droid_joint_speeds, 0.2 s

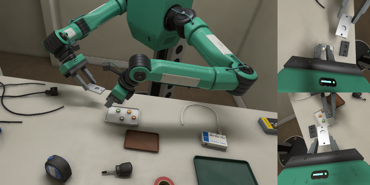R joints 70 -7 -62 58 -83 81 -61, 589 242 88, -36 62 -69, 87 49 -1, 39. L joints 53 73 -51 110 -88 68 -21, 566 367 72, 29 -40 -87, -79 -61 1, 17. Torso joints 527. Camera 875 887 576, -53 -61 -59, -80 59 10

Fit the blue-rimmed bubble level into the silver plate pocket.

[0.00, 0.00, 0.00, 0.00, 0.00, 0.00, 0.00, 1.00, 0.35, -0.34, 0.09, 0.07, 0.05, 0.48, 0.10, 1.00, 0.000]
